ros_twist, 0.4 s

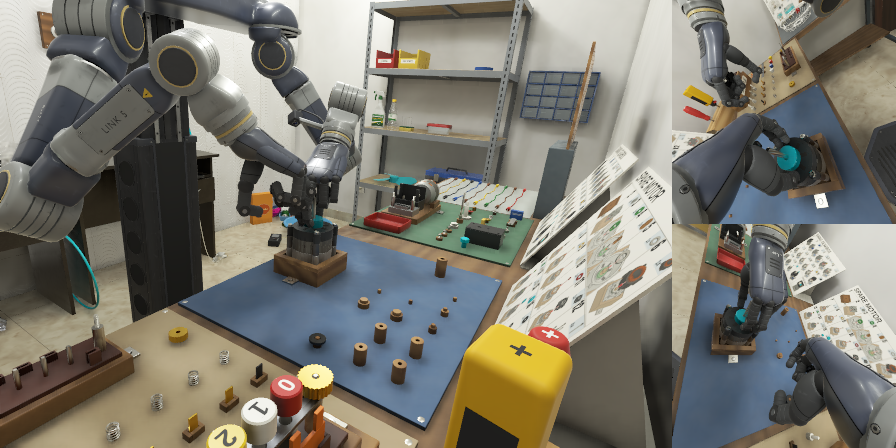R 407 -163 153, 0 0 -100, 58 81 0, 23, tips 16 21 106, 17 74 108, 6 44 74, -10 40 66, -21 39 60. L 369 -9 115, 0 0 -100, -20 98 1, 45, tips 15 -17 124, 23 -77 125, 6 -77 125, -10 -40 66, -21 -39 60. Base. Camera 764 -585 332, -49 82 -32, 85 53 6

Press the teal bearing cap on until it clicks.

right_twist: {linear: {x: 0.000, y: 0.000, z: 0.000}, angular: {x: 0.00, y: 0.00, z: 0.00}}
right_gripper: {position: 0.023}
right_thumb: {thumb_x: 0.000, thumb_y: 0.000, thumb_z: 0.000}
right_index: {index_x: 0.000, index_y: 0.000, index_z: 0.000}
right_middle: {middle_x: 0.000, middle_y: 0.000, middle_z: 0.000}
right_ring: {ring_x: 0.000, ring_y: 0.000, ring_z: 0.000}
right_little: {little_x: 0.000, little_y: 0.000, little_z: 0.000}
left_twist: {linear: {x: 0.000, y: -0.001, z: -0.003}, angular: {x: 0.00, y: 0.00, z: 0.00}}
left_gripper: {position: 0.035}
left_thumb: {thumb_x: 0.000, thumb_y: -0.015, thumb_z: 0.000}
left_index: {index_x: -0.001, index_y: 0.011, index_z: -0.001}
left_middle: {middle_x: 0.000, middle_y: 0.009, middle_z: 0.000}
left_ring: {ring_x: 0.000, ring_y: 0.000, ring_z: 0.000}
left_little: {little_x: 0.000, little_y: 0.000, little_z: 0.000}
cmd_vel: {linear: {x: 0.000, y: 0.000}, angular: {z: 0.000}}
